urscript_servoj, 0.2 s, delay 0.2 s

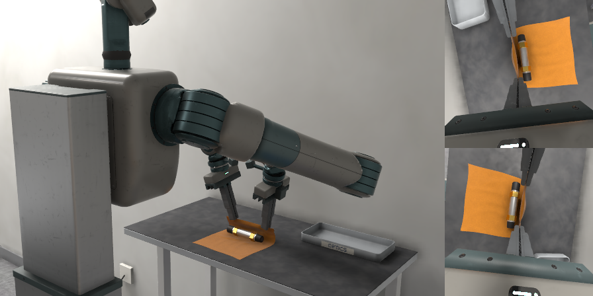R joints 64 33 -83 106 -118 73 -14, 589 -78 58, 16 23 -96, 99 -7 15, 2. L joints 82 29 -107 102 74 -55 -18, 599 60 56, 12 -24 -96, -99 7 -14, 2. Torso joints 774. Base. Camera -787 -948 677, 78 59 -22, 61 -80 0
servoj([1.1217, 0.5790, -1.4512, 1.8528, -2.0546, 1.2788, -0.2481]) # right
rq_move(252) # right
servoj([1.4294, 0.5085, -1.8752, 1.7734, 1.2911, -0.9641, -0.3115]) # left
rq_move(252) # left
set_torso([0.774])
set_base([0.000, 0.000, 0.0000])

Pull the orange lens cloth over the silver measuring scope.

servoj([1.0424, 0.6216, -1.5123, 2.0886, -2.3877, 1.3048, -0.0387]) # right
rq_move(255) # right
servoj([1.3557, 0.5792, -1.8997, 2.0343, 0.8380, -1.0035, 0.0111]) # left
rq_move(255) # left
set_base([0.000, 0.000, 0.0001])
